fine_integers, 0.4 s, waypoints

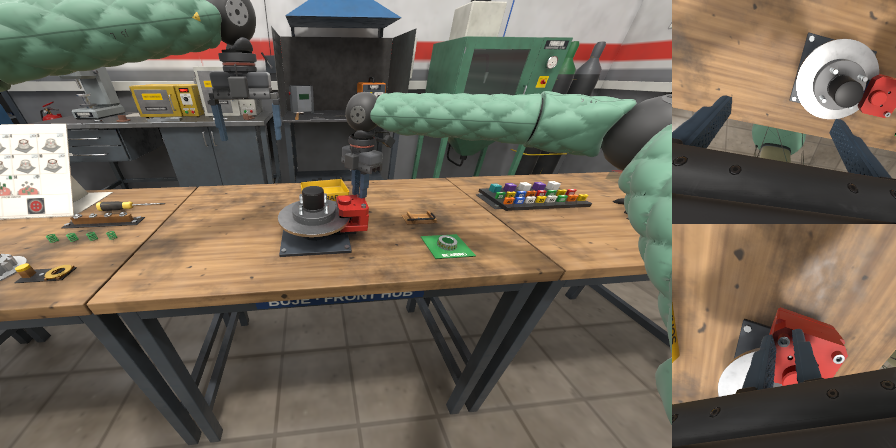R 785 -141 118, 0 0 -100, -84 -54 0, 20. L 750 124 288, 0 0 -100, 0 -100 0, 110. Base. Head -6 31. Camera 153 -9 409, 85 -9 -53, -10 -99 0
78545,-14122,11833,27546,-15068,-7,2015,74981,12384,28831,-31406,7,37,11000,0,0,0,-1011,5446

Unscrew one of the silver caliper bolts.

78556,-14135,11803,27545,-15069,-5,15,74986,12374,28831,-31409,6,35,11000,-3,-3,-4,-1015,5446
